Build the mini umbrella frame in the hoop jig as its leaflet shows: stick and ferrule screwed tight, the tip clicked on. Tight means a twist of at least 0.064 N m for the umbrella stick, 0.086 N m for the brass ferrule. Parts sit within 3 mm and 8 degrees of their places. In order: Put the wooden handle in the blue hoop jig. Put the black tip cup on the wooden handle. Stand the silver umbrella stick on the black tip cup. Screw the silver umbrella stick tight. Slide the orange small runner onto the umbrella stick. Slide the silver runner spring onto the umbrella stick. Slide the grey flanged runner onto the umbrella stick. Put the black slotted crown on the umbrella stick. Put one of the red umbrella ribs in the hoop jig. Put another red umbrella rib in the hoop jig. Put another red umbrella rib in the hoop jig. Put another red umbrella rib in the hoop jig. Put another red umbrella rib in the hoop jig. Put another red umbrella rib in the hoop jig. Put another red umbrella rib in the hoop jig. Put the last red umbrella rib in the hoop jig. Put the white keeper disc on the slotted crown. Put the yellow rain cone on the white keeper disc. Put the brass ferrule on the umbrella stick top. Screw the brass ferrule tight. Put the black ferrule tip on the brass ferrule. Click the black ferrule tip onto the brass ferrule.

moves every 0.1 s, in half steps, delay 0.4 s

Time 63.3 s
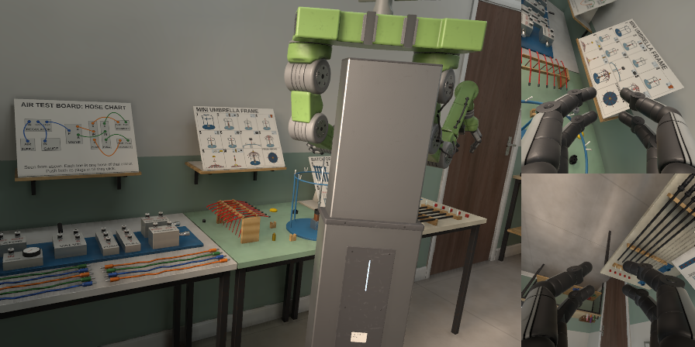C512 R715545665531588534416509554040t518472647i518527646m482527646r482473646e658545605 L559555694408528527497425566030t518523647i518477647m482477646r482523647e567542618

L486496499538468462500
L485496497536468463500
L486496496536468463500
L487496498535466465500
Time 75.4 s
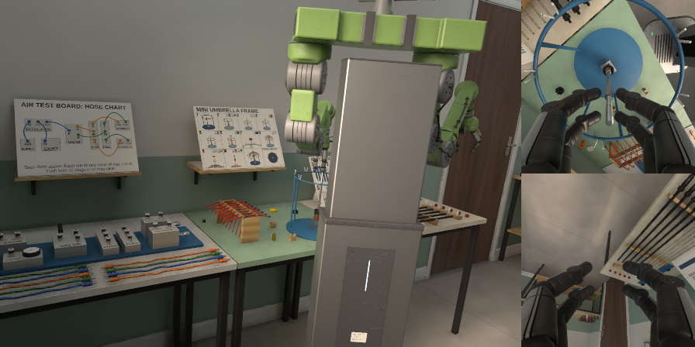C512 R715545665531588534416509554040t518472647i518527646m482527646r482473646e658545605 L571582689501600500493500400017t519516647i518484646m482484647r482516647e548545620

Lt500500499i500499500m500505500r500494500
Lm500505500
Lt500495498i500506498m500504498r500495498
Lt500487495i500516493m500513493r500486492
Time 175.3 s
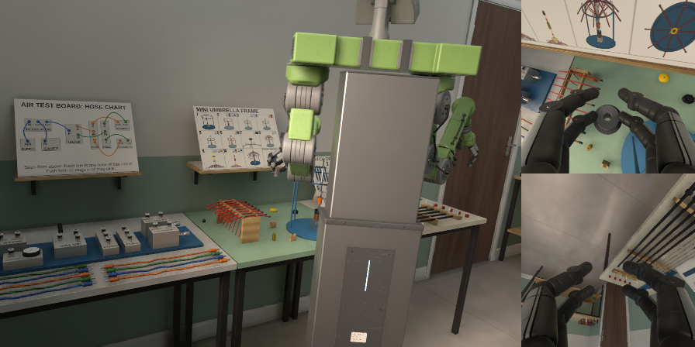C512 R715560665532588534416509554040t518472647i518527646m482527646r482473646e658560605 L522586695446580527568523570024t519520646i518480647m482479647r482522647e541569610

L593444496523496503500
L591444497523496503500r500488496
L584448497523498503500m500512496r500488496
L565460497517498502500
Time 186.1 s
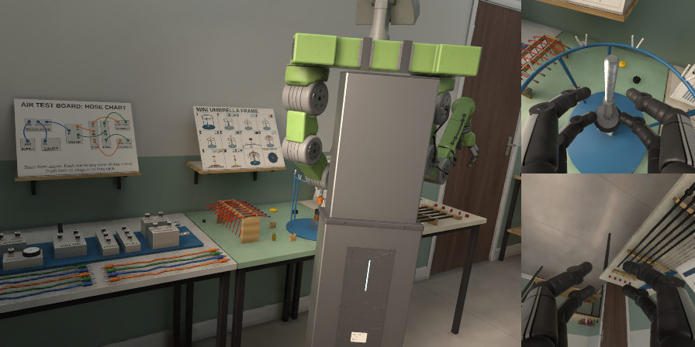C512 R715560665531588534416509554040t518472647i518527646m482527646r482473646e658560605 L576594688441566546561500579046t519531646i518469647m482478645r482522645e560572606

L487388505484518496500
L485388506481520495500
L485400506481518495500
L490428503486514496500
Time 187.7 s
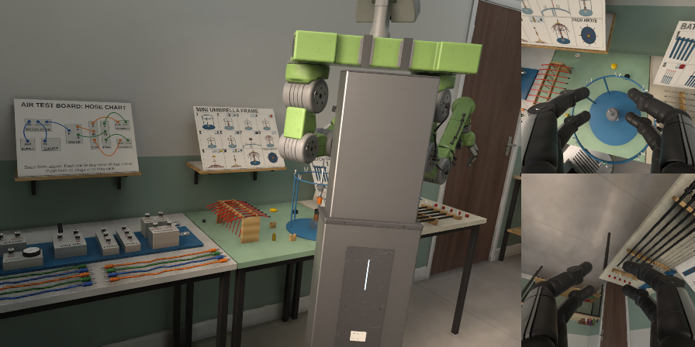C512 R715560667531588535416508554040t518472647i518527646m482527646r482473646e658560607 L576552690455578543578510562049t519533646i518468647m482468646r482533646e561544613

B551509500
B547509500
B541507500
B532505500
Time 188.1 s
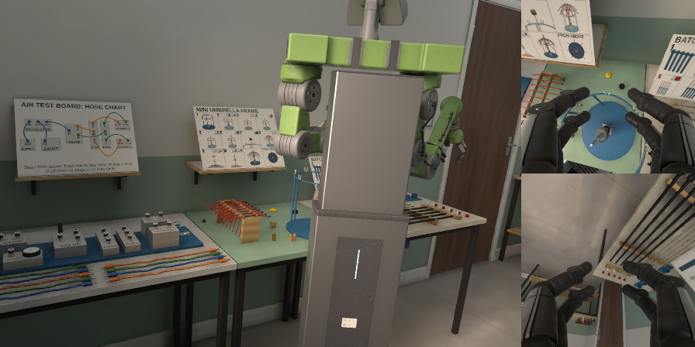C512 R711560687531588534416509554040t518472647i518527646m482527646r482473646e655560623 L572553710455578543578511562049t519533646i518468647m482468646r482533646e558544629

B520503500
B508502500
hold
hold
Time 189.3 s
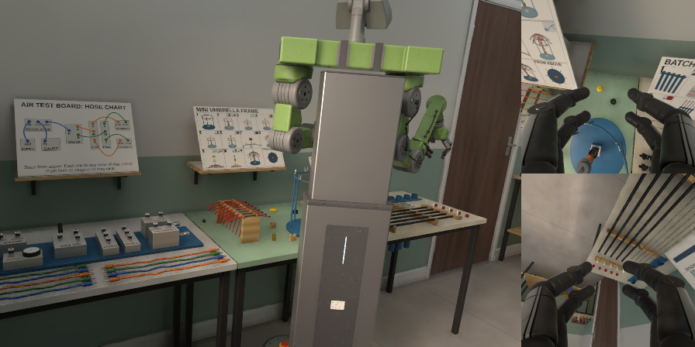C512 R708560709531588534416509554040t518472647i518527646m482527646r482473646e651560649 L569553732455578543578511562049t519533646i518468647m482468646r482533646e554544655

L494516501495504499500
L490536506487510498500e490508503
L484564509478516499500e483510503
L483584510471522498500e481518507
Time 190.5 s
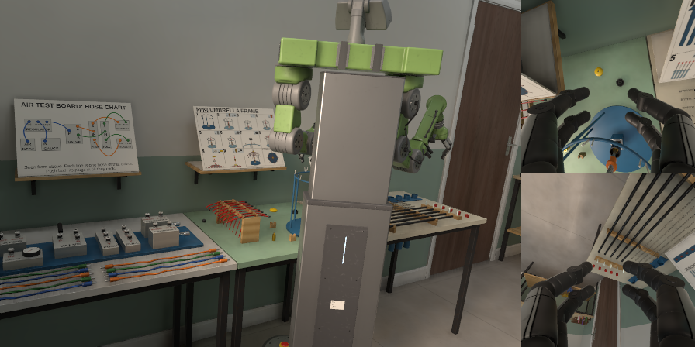C512 R708560709531588534416509554040t518472647i518527646m482527646r482473646e651560648 L563585736468592522592525529049t519533646i518468647m482467646r482533646e548551658

L479604515472532484500
L479604515474534483500
L480602514477534481500
L480594514480530482500
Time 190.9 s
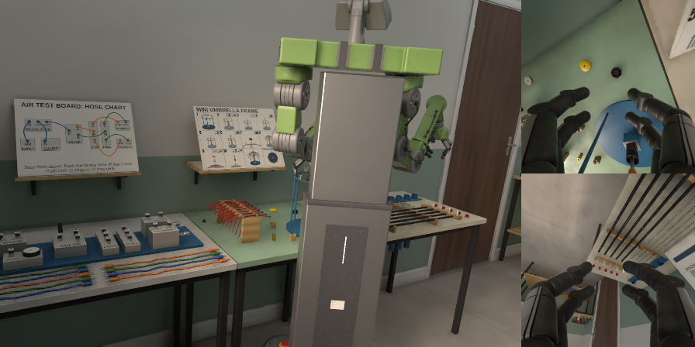C512 R708560709531588534416509554040t518472647i518527646m482527646r482473646e651560648 L560608739478597506598522502049t519533646i518467647m482467646r482533646e544557663

L484572509485524486500
L489548504491516489500
L494522501497508495500
hold
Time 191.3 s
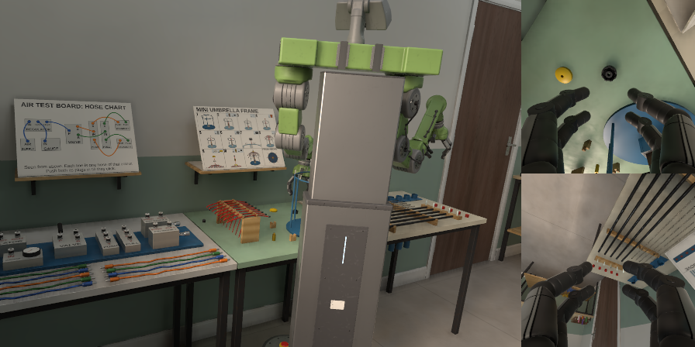C512 R708560709531588534416509554040t518472647i518527646m482527646r482473646e651560648 L556630741490599490597508476049t519533646i518467647m482467646r482533646e542559673

hold
hold
L498508497
L496518498
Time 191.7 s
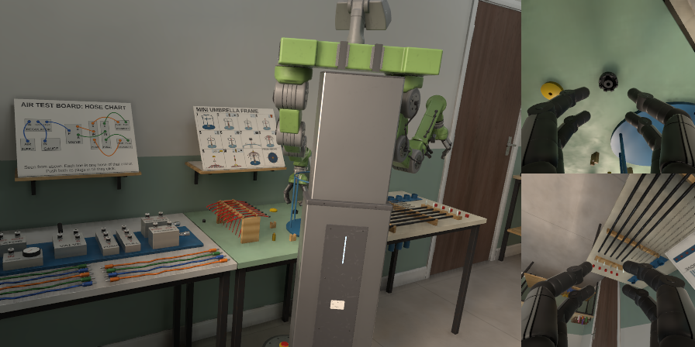C512 R708560709531588534416509554040t518472647i518527646m482527646r482473646e651560648 L554639743494598483594500466049t519533646i518467647m482467646r482533646e541558680

L495530496
L497536495
L498536492502500499500
L497528495
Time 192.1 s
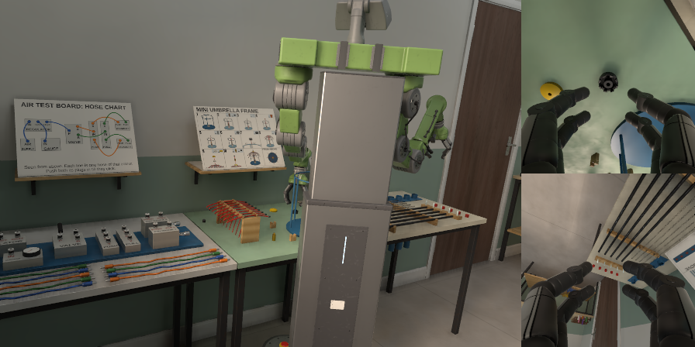C512 R708560709531588534416509554040t518472647i518527646m482527646r482473646e651560648 L554641742494598484594500466049t519533646i518467647m482467646r482533646e541558680

L497522495
L498512497
L498504497
hold
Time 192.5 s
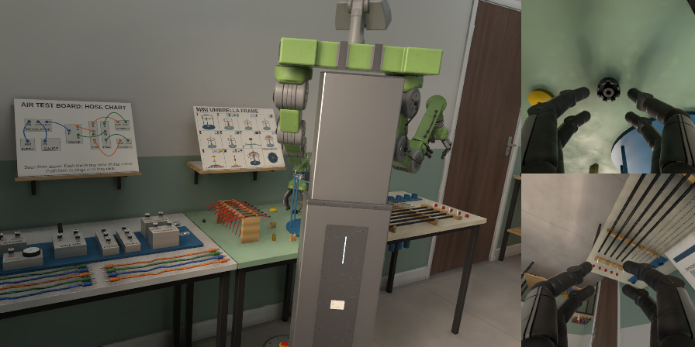C512 R708560709531588534416509554040t518472647i518527646m482527646r482473646e651560648 L554648742494598484594500466049t519533646i518467647m482467646r482533646e541559681

L498502497i500499500
Lt500498500i500503500m500503500r500497500
Lt500492500i500508500m500508500r500492500
Lt500488500i500512500m500512500r500488500
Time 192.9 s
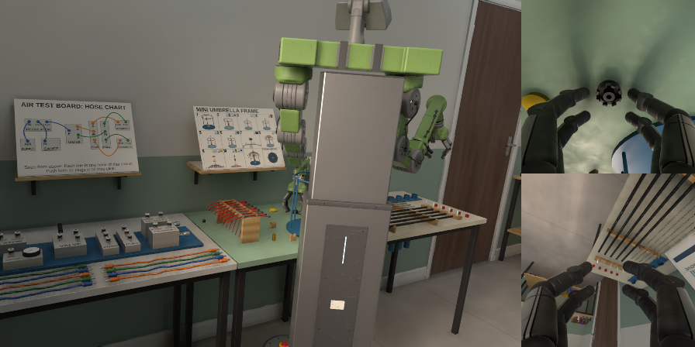C512 R708560709531588534416509554040t518472647i518527646m482527646r482473646e651560648 L554650742494599484594500466049t519533646i518468647m482467646r482533646e541560681

Lt500499500i500503500m500502500r500498500
Lt500494499i500510498m500509498r500491498
Lt500489497i500517495m500516495r500484495
Lt500484495i500522493m500522493r500479493
Li500518494m500516495
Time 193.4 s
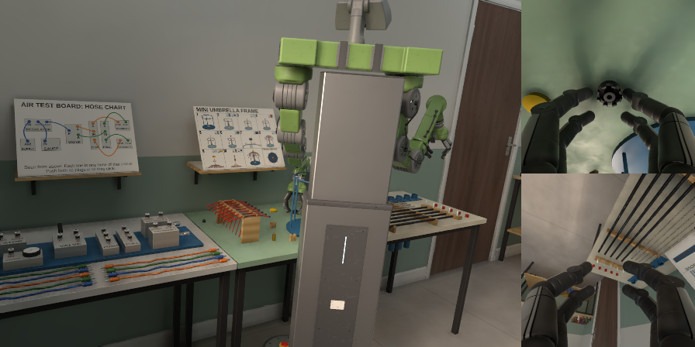C512 R708560709531588534416509554040t518472647i518527646m482527646r482473646e651560648 L554650742494599485594500466034t519524647i518474646m482476647r482525647e541560681

Lt500485495i500519494m500509497r500491497
Lr500496499
hold
hold
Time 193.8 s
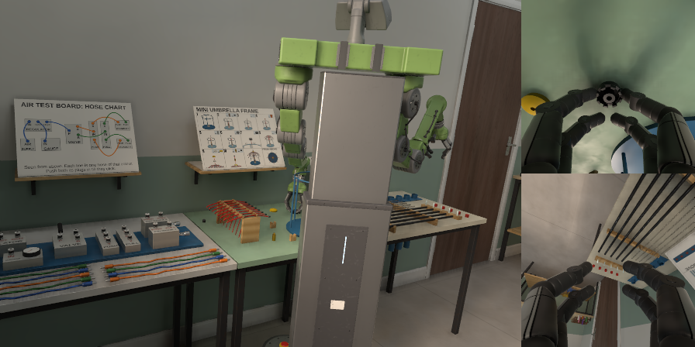C512 R708560709531588534416509554040t518472647i518527646m482527646r482473646e651560648 L554650741494599484594500466028t519522646i518479645m482492641r482509641e541560681

hold
Lt500487496i500518494m500503499r500497499
hold
Li500517494m500502499r500498499
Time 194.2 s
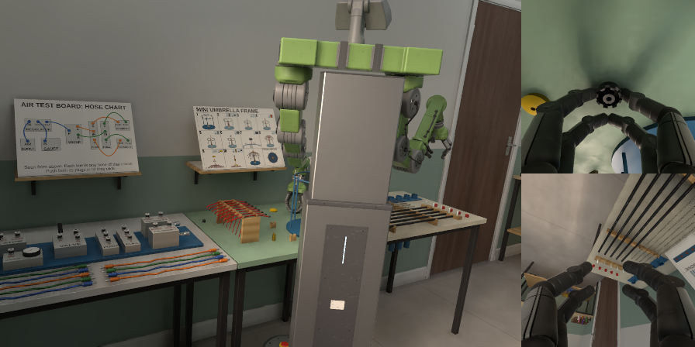C512 R708560709531588534416509554040t518472647i518527646m482527646r482473646e651560648 L554650741494599484594500466027t519522646i518479646m482494641r482507641e541560681

Lt500488497i500516495m500501500r500499500
Lt500489496i500515495m500500501r500500501
L499492498t500490497i500514496
L500480500t500491497i500513496m500498500r500502500
L505458504500498500500t500494498i500509497m500495501r500505501
L512440505500496500500t500497499i500504499m500490503r500509503
L526426501501486502500
L543420494500474504500t500494499i500509498m500499501r500501501
L557418487500464507500t500491497i500515495m500507497r500494497
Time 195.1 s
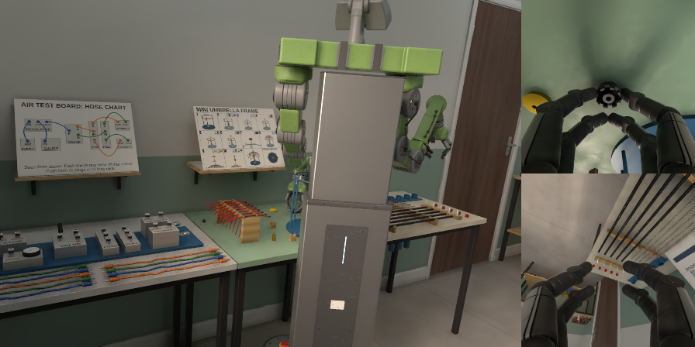C512 R708560709531588534416509554040t518472647i518527646m482527646r482473646e651560648 L554649742494599484594500466027t519522646i518478646m482493643r482508642e541560681

L570418485500460507500t500489497i500517495m500510496r500490496
L573420483500464504500t500488496i500518494m500509496r500491496
L572420484499470503500t500487496i500518494
L571420482499474503500t500489496i500516495m500501500r500499500
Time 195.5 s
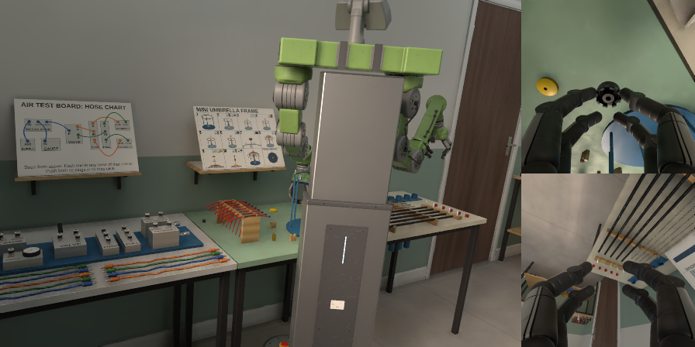C512 R708560709531588534416509554040t518472647i518527646m482527646r482473646e651560648 L559635742495599485597502476029t519522646i518477646m482484645r482515645e543558678

L571418482499476503500t500491497i500513496m500498501r500502501
L569420476498476504500t500493498i500510497m500496502r500505502
L566422470498472504500t500494498i500509497m500494502r500506502
L561422462499468503500t500495499i500507498m500494502r500506502
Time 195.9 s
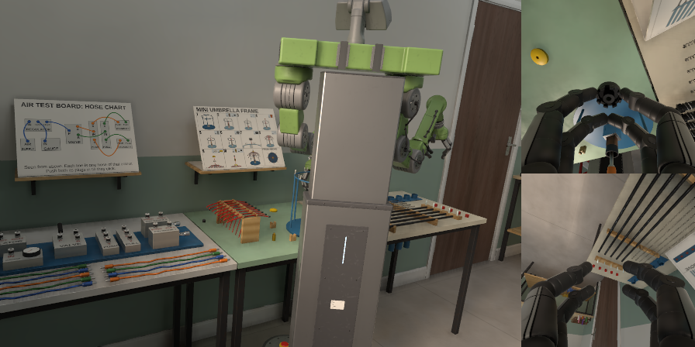C512 R708560709531588534416509554040t518472647i518527646m482527646r482473646e651560648 L574618739495599484600505501027t519522646i518479646m482493642r482507641e549553677

Re501502502 L559422454499466503500i500508498m500496501e524452486
L557422450498462501500t500492498i500512497m500502500r500498500
L555422447500460500500t500490497i500514496m500506498r500494498
L551426445502456496500i500515495
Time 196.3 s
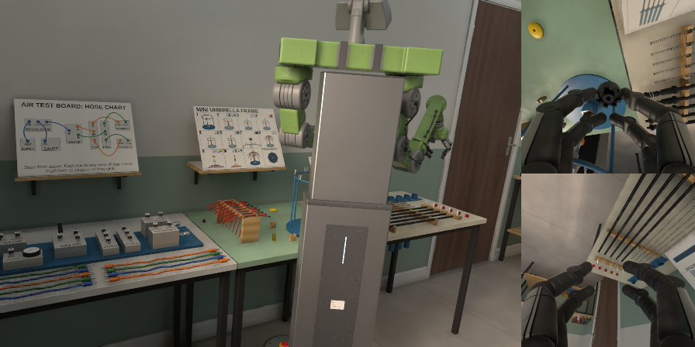C512 R708560709531588534416509554040t518472647i518527646m482527646r482473646e651560648 L589601734495598483598508520028t519522646i518478646m482490643r482511643e556546677

L550424443502452492500t499492497i500512496m500502499r500498499
L547426445501452490500t499494498i500509497m500496501r500504501
L543430447502456492500t500496498i501506498m500493502r500507502
L533446457500464493500t500496499i500505499m500493503r500507503
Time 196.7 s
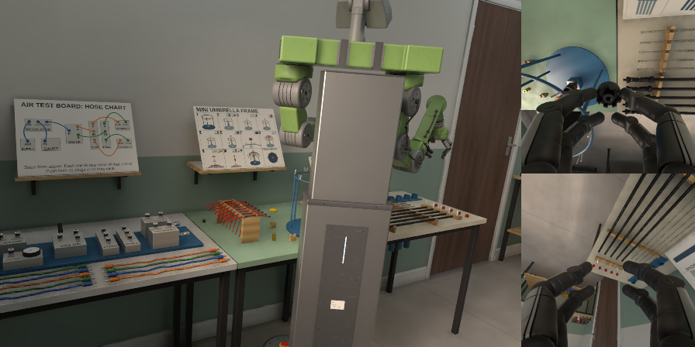C512 R708560709531588534416509554040t518472647i518527646m482527646r482473646e651560648 L602585725499599483589509546028t519522647i518478646m482489644r482511644e560538672

L522464471501476495500t500494498i500508498m500498501r500502501
L510480485501488497500t500491497i500514496m500505498r500495498
Lt500489496i500517494m500509496r500491496
Lt500493498i500510497m500502499r500498499
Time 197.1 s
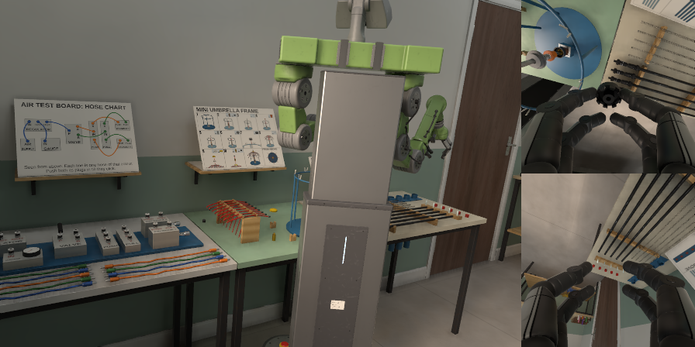C512 R708560709531588534416509554040t518472647i518527646m482527646r482473646e651560649 L612571715509599487571503570028t518522647i518478646m482490643r482511643e561534665

Lt500495499i500508498m500496502r500504502
Lt500496499i500507498
hold
Li500506498m500497501r500502501 B497500502
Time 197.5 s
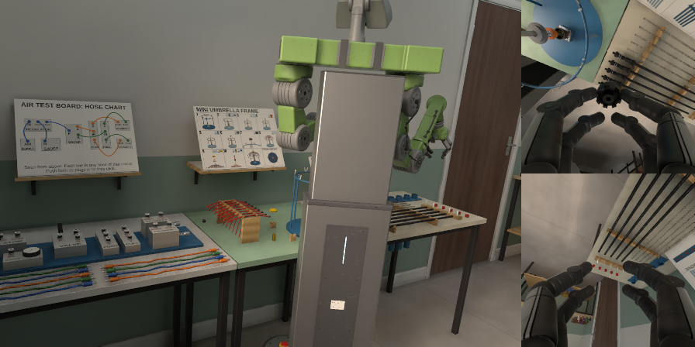C512 R708560709531588534416509554040t518472647i518527646m482527646r482473646e651560649 L616565710514599490560500580027t518522646i518478646m482490643r482511643e561533662

Lm500498500r500502500 B488501507
B476502514
Li500507498 B463502521
Lt500494498i500509497m500502499r500498499 B452502528
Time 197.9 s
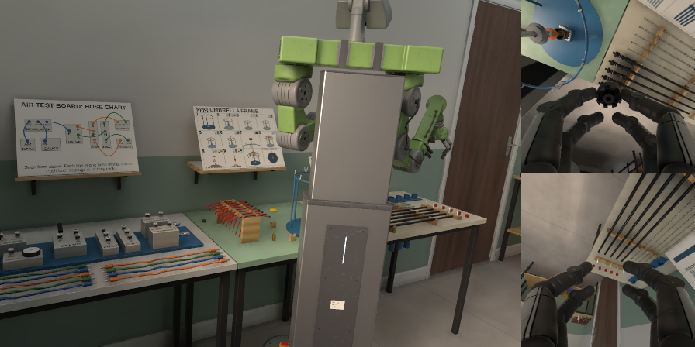C512 R708560709531588534416509554040t518472647i518527646m482527646r482473646e651560649 L616565710514598490560500580028t518522646i518478646m482487645r482514645e561532662

B443502533
B437502536
B434502538
Lm500501500 B435502538
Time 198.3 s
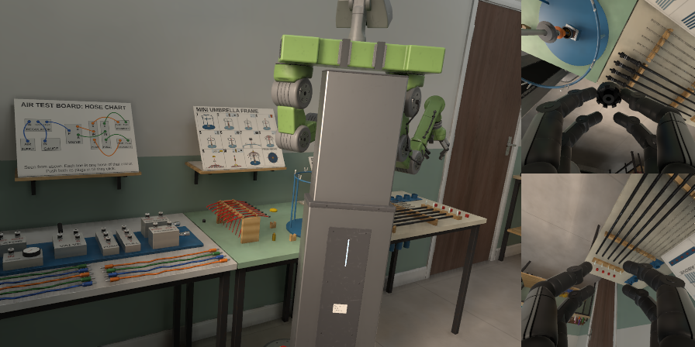C512 R703561706530589535414509551040t518472647i518527646m482527646r482473646e648560642 L612565704514598489557501582029t518522646i518478646m482485645r482516645e558532652

B438502536
B444502532
B452502528
B463502522
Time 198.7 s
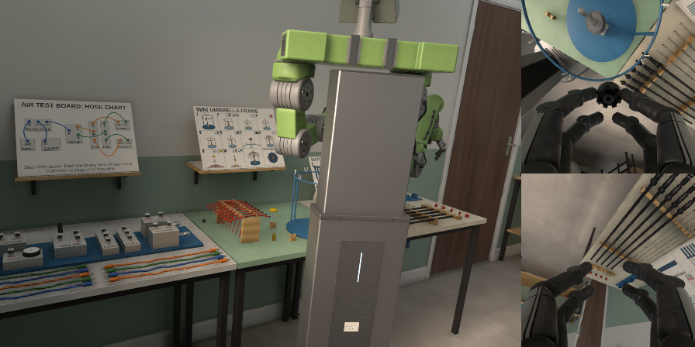C512 R691560691526588539410509542040t518472647i518527646m482527646r482473646e644560624 L600564679515598492548500588028t518522646i518478646m482487644r482514644e552532625

B475502514
B488501507
hold
hold
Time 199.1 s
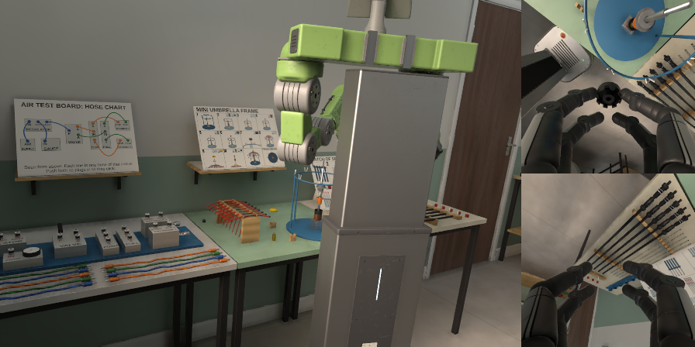C512 R683560679523588541406509534040t518472647i518527646m482527646r482473646e641560606 L593565659516598493540500592028t518522646i518478646m482487644r482514644e550532599

hold
hold
hold
L499496490
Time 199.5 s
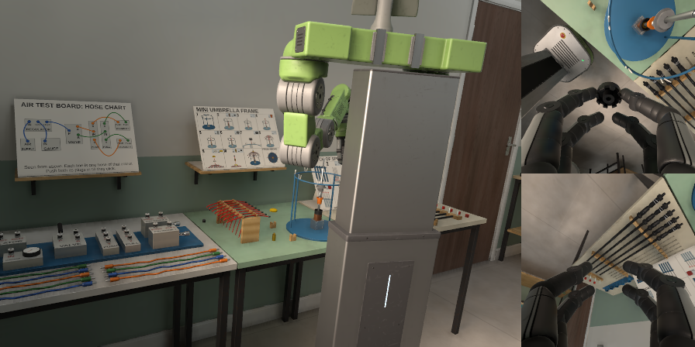C512 R679560673521588542405509530040t518472647i518527646m482527646r482473646e640560601 L590564650516599494537500593028t518522646i518478646m482487644r482514644e549533591

hold
hold
hold
hold
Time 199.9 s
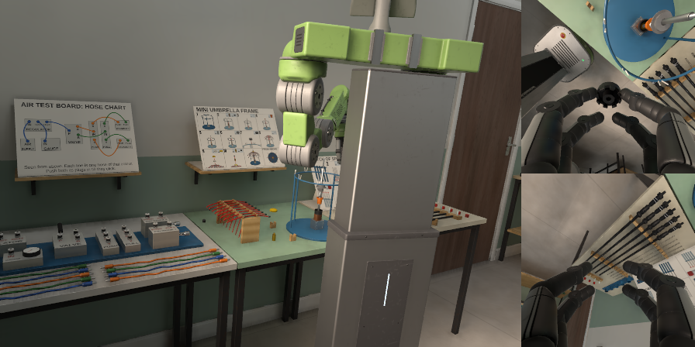C512 R679560675521588541405509530040t518472647i518527646m482527646r482473646e640560601 L590565652516598493537500593028t518522646i518478646m482487644r482514644e549532591

L494498508
L492496523e502488522
L486496547e502478539
Re501502502 L481496567t500493498i499510497m500501500r500498500e501466549
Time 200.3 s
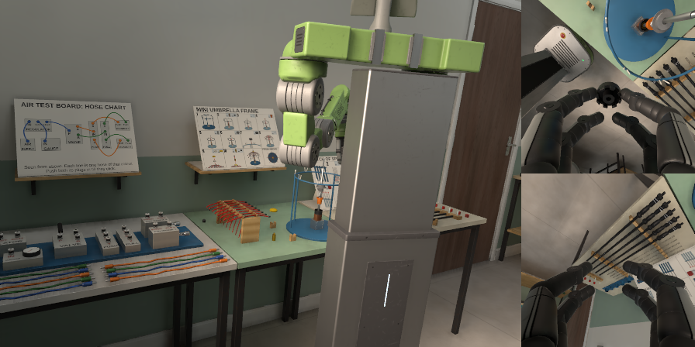C512 R679560675521588541405509530040t518472647i518527646m482527646r482473646e640560601 L590565652516598493537500593028t518522646i518478646m482487644r482514644e549533591

L476498581t500492498i499512496m500503499r500496499e500464560
L476498587t500490497i499514495m500505498r500495498e499468566
L475496583t500489497i499516495m500506498r500494498e499470565
L477494575i499516494
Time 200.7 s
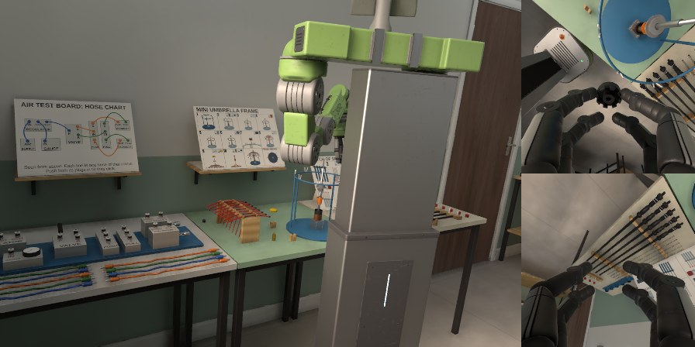C512 R679560674521588542405509530040t518472647i518527646m482527646r482473646e640560601 L589565657516598493537501593028t518522646i518478646m482487644r482514644e549530596

L482494555i499516495
L487496537t500492497i499513496m500498501r500502501
L492498517t500494498i499509498m500495502r500505502
Lt500496498i499507498m500493502r500507502
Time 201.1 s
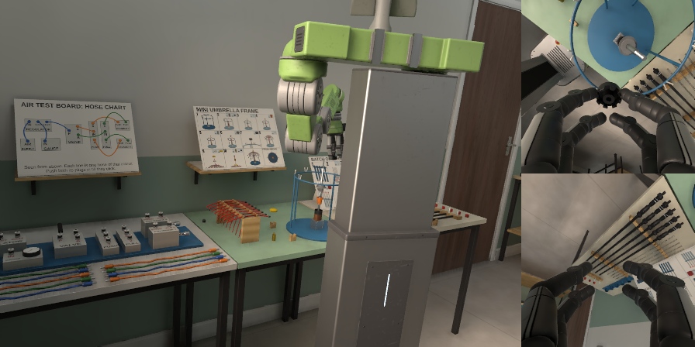C512 R679560675521588541405509530040t518472647i518527646m482527646r482473646e640560601 L584565675516598492537502593027t518522646i518478646m482491642r482509642e550522609

Lt500497499i498504499m500492502r500508502
L499498496i498505499r500506502
L498498499502500499500t500495499i498507498m500499501r500501501
L492500502t500494498i498509497m500502499r500498499
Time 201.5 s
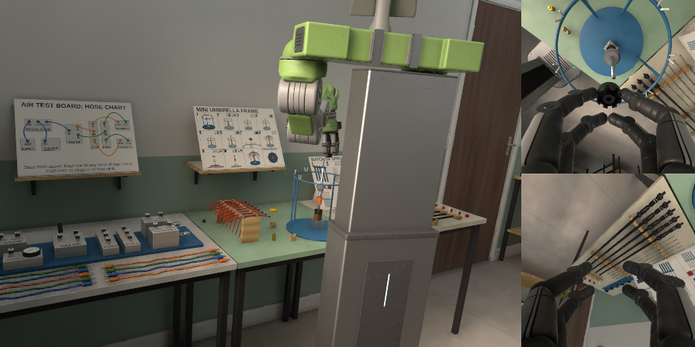C512 R679560675521588541405509530040t518472647i518527646m482527646r482473646e640560601 L582564684516598493537501593028t518522646i518478646m482491643r482509643e549518616

L487502506t500493498i498510497m500504499r500496499
L484502509500502500500i498510497
L482506509500504500500i498510498
L487508506i498510498
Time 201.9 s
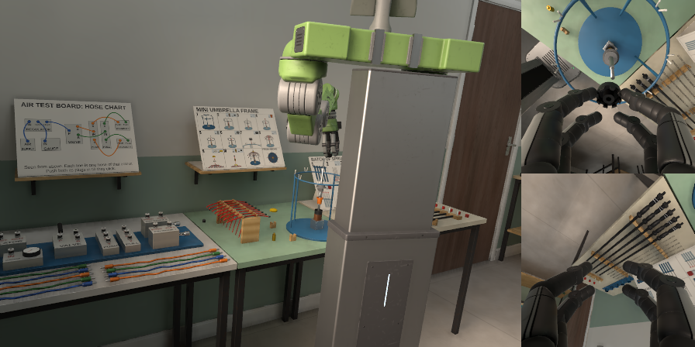C512 R679560675521588541405509530040t518472647i518527646m482527646r482473646e640560601 L582564685516598494537500593029t518522646i518478646m482484645r482516645e549518616

L494508500i498510497
L497506497i498509497m500499500r500501500
L499506496t500494499i498509498
L499506496i498508498m500498501
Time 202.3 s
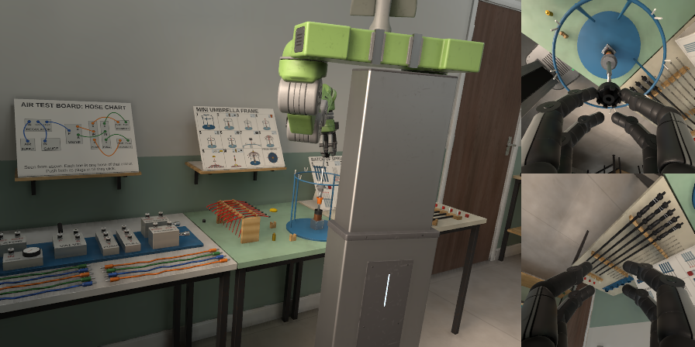C512 R679560675521588541405509530040t518472647i518527646m482527646r482473646e640560601 L579565687516598493538500592028t518522646i518478646m482488644r482513644e548518618

Lt500495499i498508498r500501501
L497500497i498508498r500502501
Lt500496499i498506498m500498501r500503501
Li498506498
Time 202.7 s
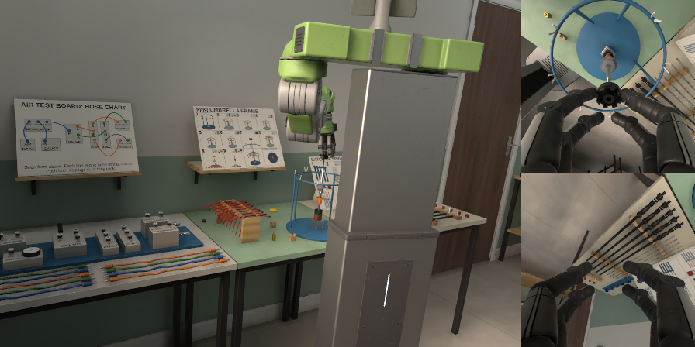C512 R679560675521588541405509530040t518472647i518527646m482527646r482473646e640560601 L578567687516598493539500592028t518522646i518478646m482488644r482513644e548519618

Li498506498
Li498506498m500499500
Li498506498
Li498506498
L498496494i498506498
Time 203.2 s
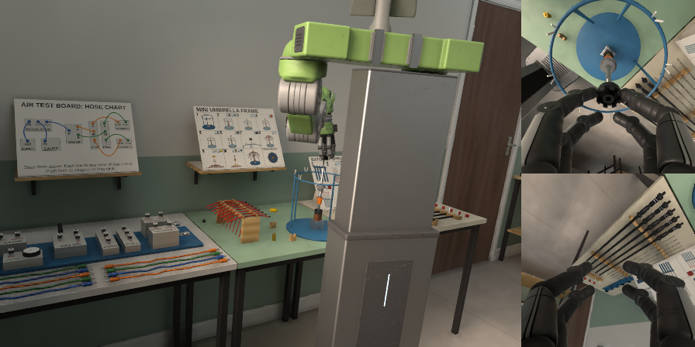C512 R679560675521588541405509530040t518472647i518527646m482527646r482473646e640560601 L578568688516599494539500592028t518522647i518478647m482485645r482516645e548519618

Li498506498
Li498506499
Li498507499
Li498507499
L497502497i498507498
L497504497i498506498
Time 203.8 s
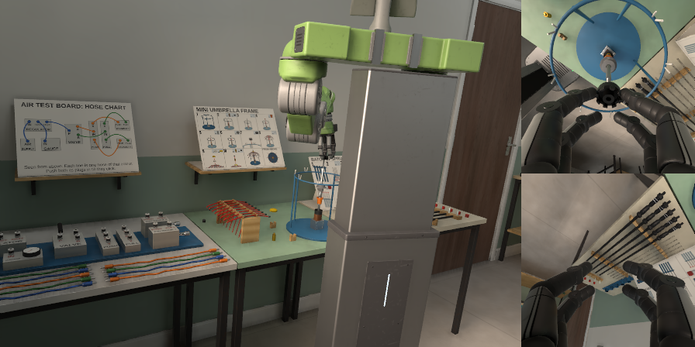C512 R679560675521588541405509530040t518472647i518527646m482527646r482473646e640560601 L578568687516598494539500592029t518522647i518478646m482485645r482516645e548519618

L497510497i498506498
L499516496i498506498
L499520496i498506498
L499522496i498506498
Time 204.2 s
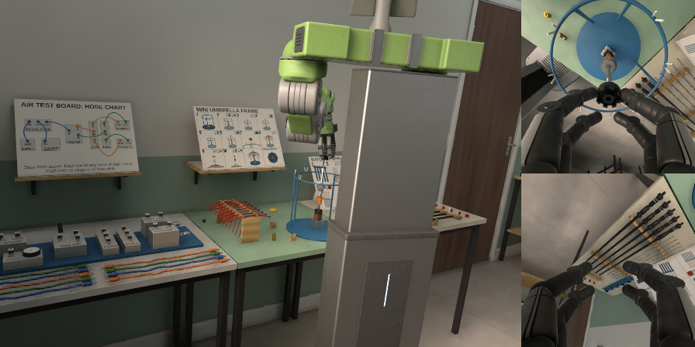C512 R679560675521588541405509530040t518472647i518527646m482527646r482473646e640560601 L578568687516599494539500592029t518522647i518478647m482484645r482516645e548519618

L497524497i498506498
L497522497i498506498
L499518496i498506498
L499516496i498506499
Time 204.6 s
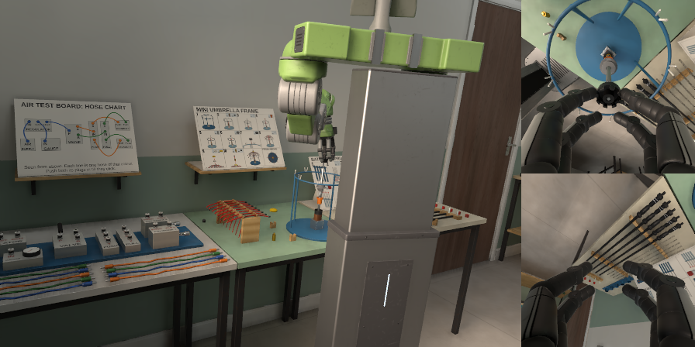C512 R679560675521588541405509530040t518472647i518527646m482527646r482473646e640560601 L578571687516599493539500592029t518522647i518478646m482484645r482516645e547521617

L499512496i498506499
L497506497i497507499
L497502497i498507498
Li498506498
